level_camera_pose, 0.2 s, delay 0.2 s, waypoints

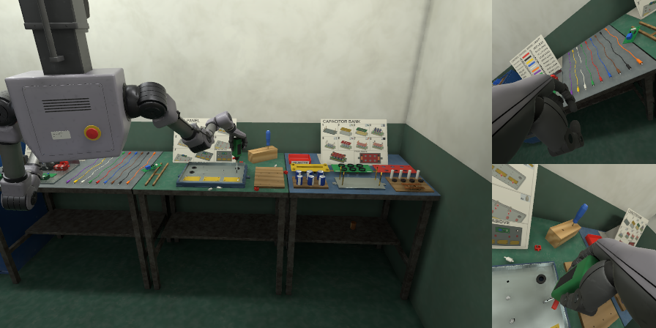R -63 635 1683, -4 100 2, 72 1 70, 35, tips 16 20 124, 23 71 126, 5 71 125, -13 69 121, -32 65 109. L -929 592 1362, 0 100 0, 20 0 -98, 6, tips 16 -31 108, 22 -61 109, 5 -43 74, -11 -40 66, -27 -38 60. Base. Camera 1599, 0 40 92, 100 1 0
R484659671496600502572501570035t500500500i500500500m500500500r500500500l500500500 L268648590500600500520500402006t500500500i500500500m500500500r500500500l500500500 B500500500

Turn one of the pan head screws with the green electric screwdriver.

R485658671496600503572501570021t504545481i498475492m500486495r500495499 Lt500499500i500501500l500500499 B500501500
